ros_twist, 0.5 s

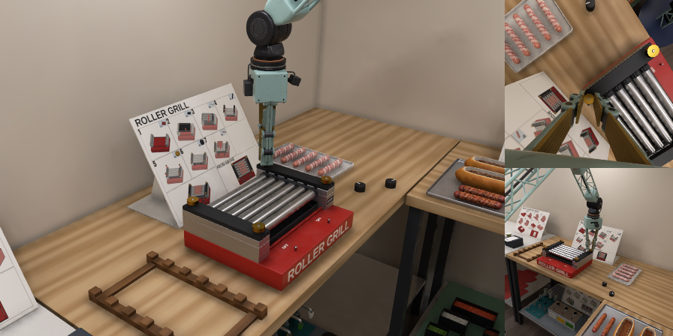R 913 5 144, 0 0 -100, -70 71 0, 25. Base. Camera 195 1043 688, 54 -73 -42, -80 -60 1

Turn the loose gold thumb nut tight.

twist: {linear: {x: 0.001, y: 0.000, z: 0.000}, angular: {x: 0.00, y: 0.00, z: -0.92}}
gripper: {position: 0.040}
cmd_vel: {linear: {x: 0.000, y: 0.000}, angular: {z: 0.000}}
